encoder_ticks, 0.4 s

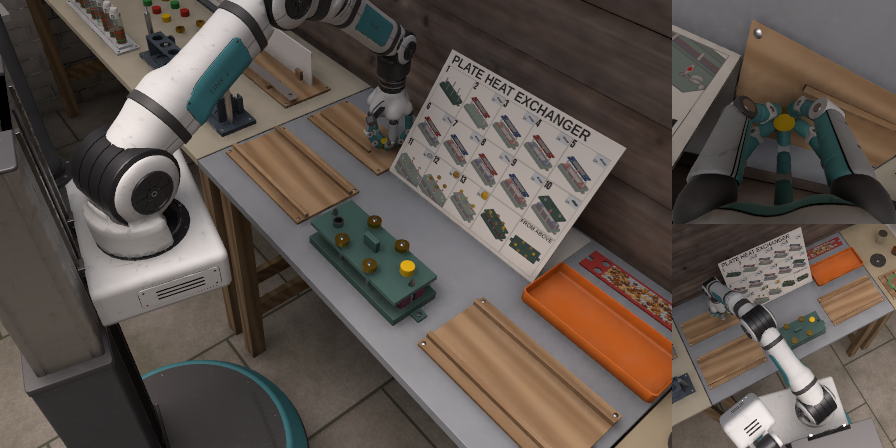R joints -24 55 74 0 51 -48, 658 266 26, 0 0 -100, 31 95 0, 21, tips 0 -19 146, 18 -6 146, 11 15 146, -11 15 147, -17 -6 146. Torso joints 667. Base. Camera 50 -701 886, 31 63 -71, 90 -43 2
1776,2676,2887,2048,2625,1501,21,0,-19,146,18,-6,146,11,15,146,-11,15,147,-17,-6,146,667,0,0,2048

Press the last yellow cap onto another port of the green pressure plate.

1776,2660,2890,2048,2638,1501,7,0,-9,141,4,-1,139,2,4,139,-2,2,139,-4,-2,139,667,0,0,2048
